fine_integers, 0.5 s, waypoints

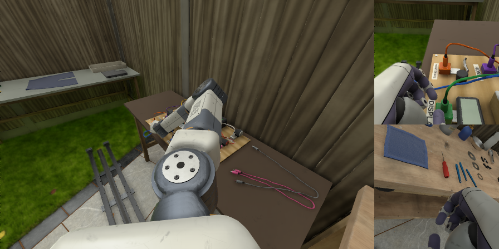R 392 -471 1064, 0 0 -100, 100 0 0, 6, tips 18 32 106, 18 62 108, 7 44 74, -10 40 66, -22 39 59. L -36 844 856, 29 55 -78, 81 -58 -11, 7, tips 17 -32 106, 18 -63 107, 7 -43 74, -10 -40 65, -22 -40 56. Base. Head 85 36. Camera 58 87 1432, 7 80 -59, 100 -9 0
39209,-47068,106389,-22224,-22193,84,647,1809,3152,10620,1824,6242,10785,659,4354,7387,-980,4028,6599,-2151,3949,5941,-3559,84445,85628,-23774,-11672,-7502,653,1749,-3155,10629,1802,-6280,10749,656,-4337,7370,-999,-4030,6493,-2176,-4006,5642,0,0,0,14819,6300

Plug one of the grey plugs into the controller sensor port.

39187,-47080,106362,-22219,-22192,80,743,1796,3134,10630,1822,6199,10742,659,4393,7362,-981,4024,6562,-2151,3946,5920,3,79847,94027,-24749,-9877,-6683,713,1752,-3146,10686,1795,-6253,10764,653,-4358,7412,-1007,-4025,6535,-2140,-3995,5831,-2,4,0,14815,6301
